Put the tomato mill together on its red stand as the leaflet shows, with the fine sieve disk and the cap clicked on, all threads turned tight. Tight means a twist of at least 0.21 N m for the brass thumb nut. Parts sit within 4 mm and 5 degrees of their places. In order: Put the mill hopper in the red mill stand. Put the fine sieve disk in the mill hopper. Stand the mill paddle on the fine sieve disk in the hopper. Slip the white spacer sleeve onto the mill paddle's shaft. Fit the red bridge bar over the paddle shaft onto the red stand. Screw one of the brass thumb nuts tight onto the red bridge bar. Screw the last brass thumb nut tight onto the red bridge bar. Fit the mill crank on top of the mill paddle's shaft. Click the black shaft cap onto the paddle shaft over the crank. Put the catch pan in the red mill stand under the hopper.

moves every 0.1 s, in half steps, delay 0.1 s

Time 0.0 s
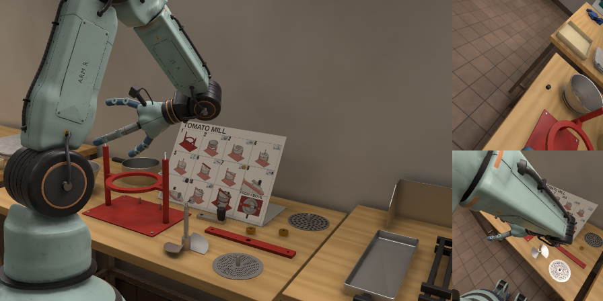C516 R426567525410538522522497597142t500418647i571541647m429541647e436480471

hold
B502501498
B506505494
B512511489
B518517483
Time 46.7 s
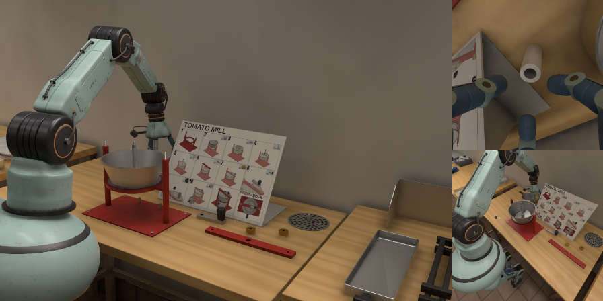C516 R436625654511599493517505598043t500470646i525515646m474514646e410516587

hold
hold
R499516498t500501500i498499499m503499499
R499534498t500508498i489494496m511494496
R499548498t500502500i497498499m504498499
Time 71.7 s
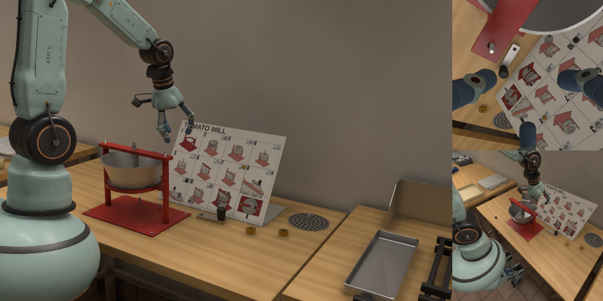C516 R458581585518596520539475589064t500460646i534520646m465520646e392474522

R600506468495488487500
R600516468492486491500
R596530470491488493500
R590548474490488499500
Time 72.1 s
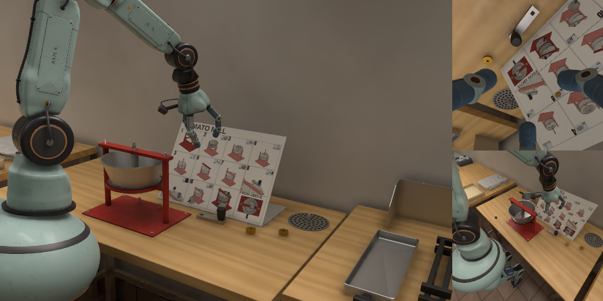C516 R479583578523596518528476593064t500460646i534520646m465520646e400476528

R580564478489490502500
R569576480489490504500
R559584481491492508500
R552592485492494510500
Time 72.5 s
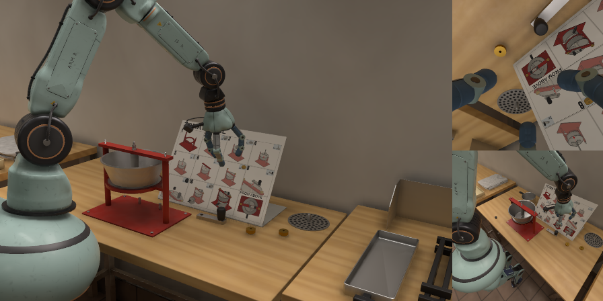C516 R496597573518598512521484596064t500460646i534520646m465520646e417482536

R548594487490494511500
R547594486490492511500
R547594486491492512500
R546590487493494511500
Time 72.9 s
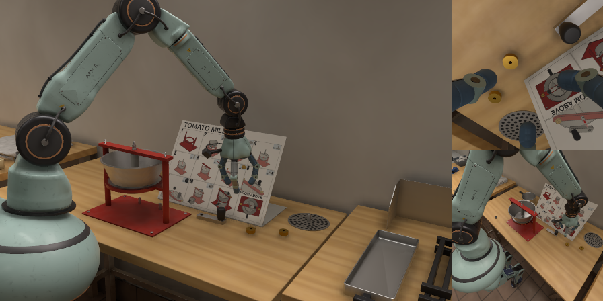C516 R506618569509599506517492598064t500460646i534520646m465520646e437495543

R542586489492494510500
R536572490493496509500
R526550494496498505500
R514528496498498501500
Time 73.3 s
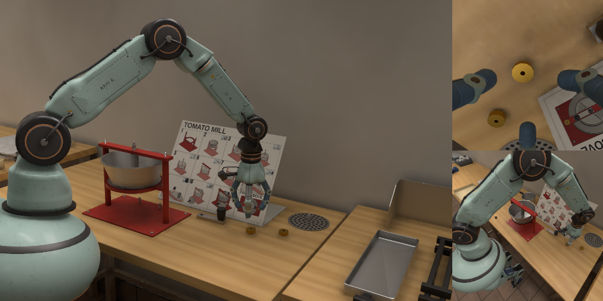C516 R514635567500600501513499599064t500460646i534520646m465520646e452510546

R505512497500498500500
hold
hold
hold
hold
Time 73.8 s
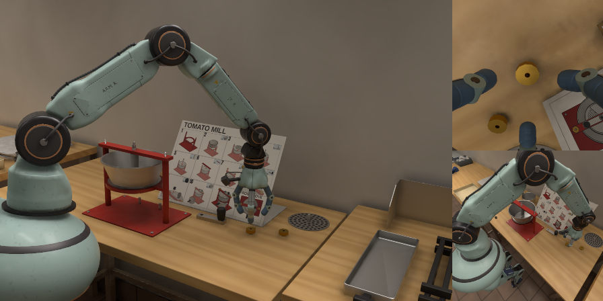C516 R515637566500600501512499599064t500460646i534520646m465520646e455514547

R500520500t500512500i491495500m510494500
R500542500498500501500t500506499i493495499m508495498
R501552502t500503500i498498500m503498500
R501548502t500504500i497498500m504498500
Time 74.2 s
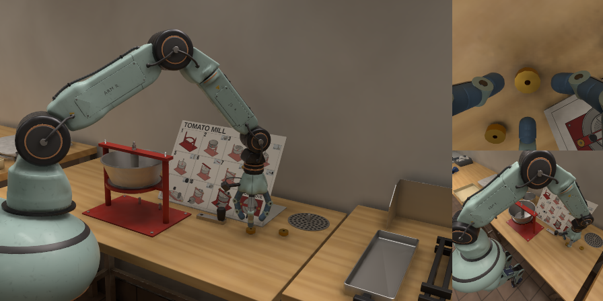C516 R515643566499600500512500599049t500467646i528516646m472516646e457517547

R500534500t500507498i492496498m507496498
R499522498t500517495i479488492m520488492
Rt500502500i498499500m502499500
Rt500509498i490494497m510494497
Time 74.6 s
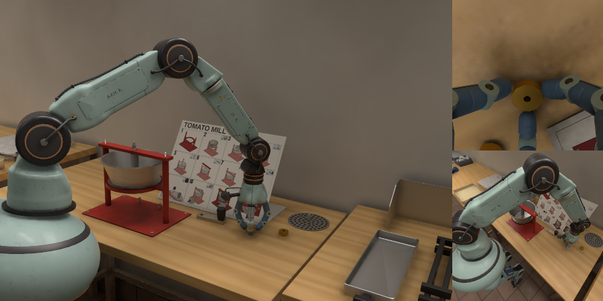C516 R515650566499600500512500599025t500477643i517510642m483510642e460522549

R500500500t500493503i510506504m491506504
Ri508504503m493504503
Rt500492503i510506504m491505504
Rt500503501i498499501m502499501
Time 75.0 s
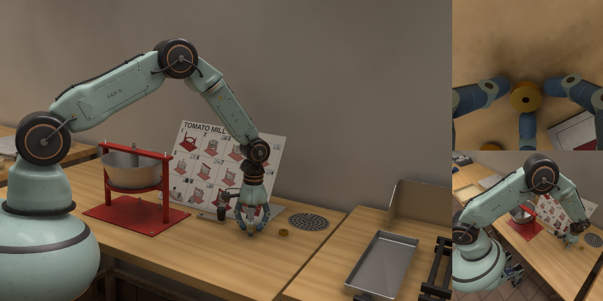C516 R515650566500600500512500599039t500472646i524514646m477514646e460522549

Ri496498500
Rt500507499i494497499m506497499
Rt500506500i495497500m505497500
Rt500506500i495497500m504497500
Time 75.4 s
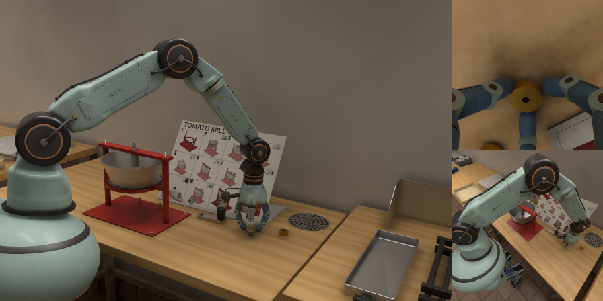C516 R515650566500600500512500599031t500477647i521512647m480512647e460522549

Rt500505500i496497500m504497500
Rt500500499i498499500m501499500
Rt500512494i485491492m515491492
Rt500524487i472484481m528483481
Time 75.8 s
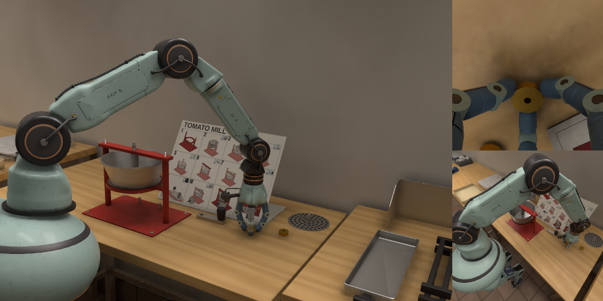C516 R515650566500600500512500599026t500479647i518511647m482511647e460522549

Rt500532480i464479469m537479469
R500496500t500531481i466479472m535479471
R500484500
R500470500
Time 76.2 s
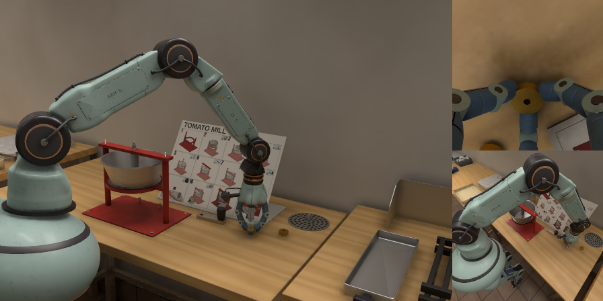C516 R515649566500600500512500599021t500481646i515510645m484510646e460522549

R500456500
R500450500
R500458500
R500470500
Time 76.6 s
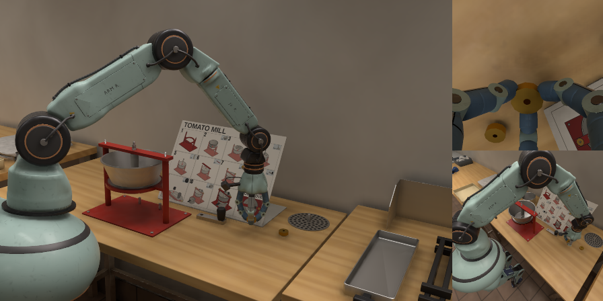C516 R515640566500600500512500599021t500481646i515510645m484510646e457516547

R500486500
R500496500
hold
hold
R492480510500494500500
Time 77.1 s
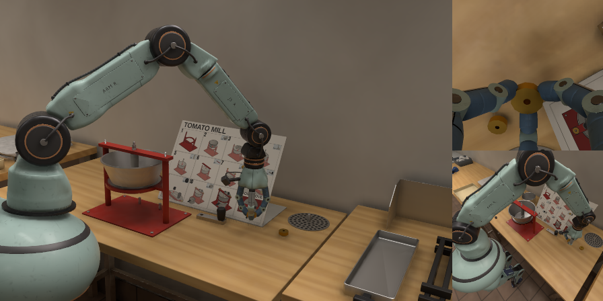C516 R515638566500600500512500599021t500481646i515510645m484510646e455514547

R482458520500484500500
R471436529499476498500i468478473m533478471
R464422538500470500500
R460412542500468500500
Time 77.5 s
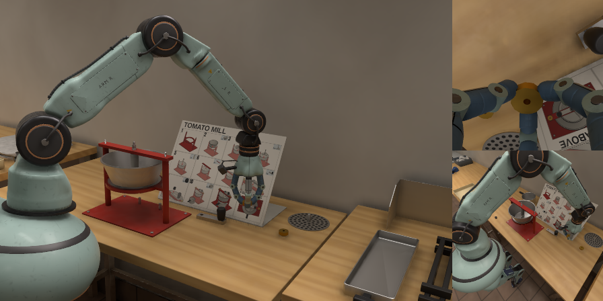C516 R511627571501600500499500600021t500481646i516510645m484510646e450509547

R460410542498466501500
R459412541498466501500
R459412541501466502500
R453416542501464502500
